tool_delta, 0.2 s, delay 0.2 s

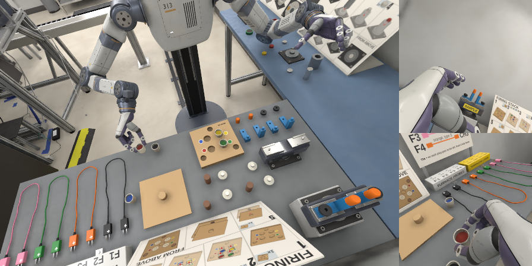R -317 586 332, 50 70 -52, -71 -1 -70, 15, tips 15 25 125, 15 66 126, 6 44 69, -10 41 61, -21 40 56. L 315 362 523, -57 19 -80, -68 44 59, 96, tips 15 12 123, 21 -106 124, 4 -106 125, -13 -107 122, -28 -104 102. Base. Camera 665, -11 84 53, 99 13 0

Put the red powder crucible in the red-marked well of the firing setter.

R554421554511501490485t501506499i501494499m500500500r500500500l500500500 L500500500 B500500500
